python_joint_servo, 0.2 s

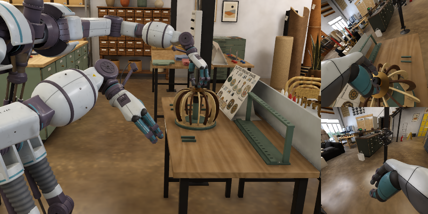R joints 61 56 -58 137 18 -104 136, 607 -225 1063, 53 26 -81, 44 -90 0, 15, tips 21 40 154, 33 75 155, 9 75 155. L joints 111 83 -104 88 113 -51 -39, 649 599 1053, -1 0 -100, -83 56 1, 31, tips 22 -33 153, 34 -84 155, 9 -84 155. Torso joints 530. Base. Camera 827 -1150 1437, -20 94 -29, 98 22 2
right.servo_j([1.067, 0.969, -1.018, 2.391, 0.310, -1.820, 2.375])
right.gripper.move(0.015)
right.move_thumb(0.021, 0.040, 0.154)
right.move_index(0.033, 0.075, 0.155)
right.move_middle(0.009, 0.075, 0.155)
left.servo_j([1.933, 1.443, -1.818, 1.530, 1.978, -0.889, -0.678])
left.gripper.move(0.031)
left.move_thumb(0.022, -0.033, 0.153)
left.move_index(0.034, -0.084, 0.155)
left.move_middle(0.009, -0.084, 0.155)
torso.move(0.530)
base.move(0.000, 0.000, 0.000)

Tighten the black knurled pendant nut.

right.servo_j([1.068, 0.968, -1.019, 2.390, 0.310, -1.821, 2.375])
right.gripper.move(0.014)
right.move_thumb(0.021, 0.040, 0.153)
left.servo_j([1.941, 1.487, -1.822, 1.644, 1.692, -0.790, -0.210])
left.move_thumb(0.022, -0.032, 0.153)
left.move_index(0.034, -0.083, 0.155)
